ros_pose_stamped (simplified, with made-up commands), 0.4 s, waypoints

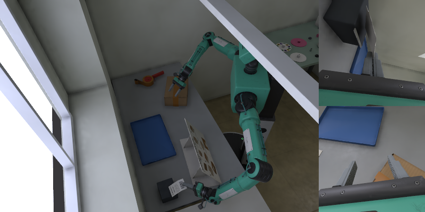R 585 -126 189, 50 55 -67, 74 -67 -1, 70. L 409 621 125, 94 -30 -17, 16 -6 99, 0. Base. Camera 334 1258 1635, 18 -64 -75, -98 -17 -8
right_pose: {position: {x: 0.5851, y: -0.1264, z: 0.1889}, orientation: {x: -0.836, y: -0.367, z: -0.372, w: 0.167}}
right_gripper: {position: 0.0703}
left_pose: {position: {x: 0.4095, y: 0.6206, z: 0.1252}, orientation: {x: 0.621, y: 0.447, z: 0.380, w: 0.519}}
left_gripper: {position: 0.0003}
base: {forward: 0.0000, left: 0.0000, turn_left: 0.000}

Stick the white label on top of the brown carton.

right_pose: {position: {x: 0.5858, y: -0.1257, z: 0.1888}, orientation: {x: -0.835, y: -0.366, z: -0.375, w: 0.168}}
left_pose: {position: {x: 0.3923, y: 0.6257, z: 0.1532}, orientation: {x: 0.632, y: 0.449, z: 0.373, w: 0.510}}
left_gripper: {position: 0.0005}
base: {forward: 0.0001, left: -0.0001, turn_left: 0.000}
